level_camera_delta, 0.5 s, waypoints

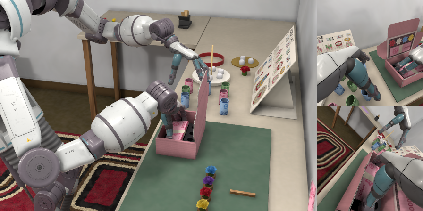R 52 853 1279, 21 98 -2, 26 -4 97, 119, tips 22 -25 145, 30 141 147, 6 141 149. L 106 751 1506, 1 91 -42, -94 15 31, 119, tips 21 14 152, 30 -130 154, 6 -130 154. Base. Camera 900, -1 50 87, 100 2 0

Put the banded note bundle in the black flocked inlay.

R501503500505500518500t499506502i500489504m500493502 L500500500t500500500i500500500m500500500 B500500500
